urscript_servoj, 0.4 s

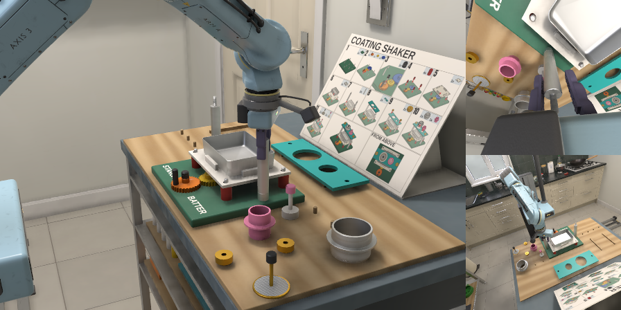R joints 28 44 33 92 -45 62 -143, 613 -65 995, 0 0 -100, 62 79 0, 32. Torso joints 578. Camera 201 -891 1367, 36 85 -38, 92 -40 -2
servoj([0.4818, 0.7742, 0.5792, 1.6031, -0.7924, 1.0780, -2.4892])
rq_move(143)
set_torso([0.578])

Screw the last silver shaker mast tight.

servoj([0.5027, 0.7913, 0.6190, 1.5912, -0.8356, 1.0998, -2.6984])
